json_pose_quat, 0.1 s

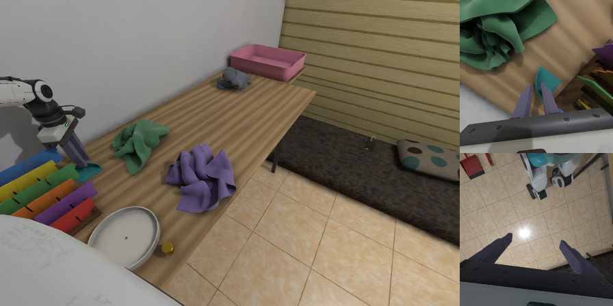R 310 -290 299, 0 0 -100, 58 81 0, 128. L 337 719 38, 0 1 -100, -78 -63 0, 25. Base. Camera 143 38 538, 64 33 -69, 46 -89 0
{"right": {"position": [0.310, -0.290, 0.299], "rotation": [0.001, 0.306, 0.952, 0.000], "gripper": 0.128}, "left": {"position": [0.337, 0.719, 0.038], "rotation": [0.002, -0.903, 0.430, 0.001], "gripper": 0.025}, "base": [0.000, 0.000, 0.000]}

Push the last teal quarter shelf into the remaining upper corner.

{"left": {"position": [0.336, 0.720, 0.029], "rotation": [0.003, -0.903, 0.430, 0.000]}}
